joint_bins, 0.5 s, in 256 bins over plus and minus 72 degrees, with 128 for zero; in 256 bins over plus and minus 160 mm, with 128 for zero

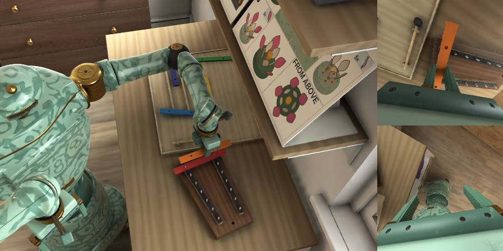R joints 134 38 -87 112 -103 125 -146, 417 -141 290, 0 0 -100, 0 -100 0, 110. L joints 101 66 -82 105 130 -119 139, 500 359 114, 0 0 -100, 87 -49 -1, 21. Torso joints 219. Base. Camera 867 -208 1206, -35 46 -82, 79 61 0

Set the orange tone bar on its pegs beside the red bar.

128 128 128 128 128 128 128 255 125 116 126 121 121 133 133 0 128 128 128 128
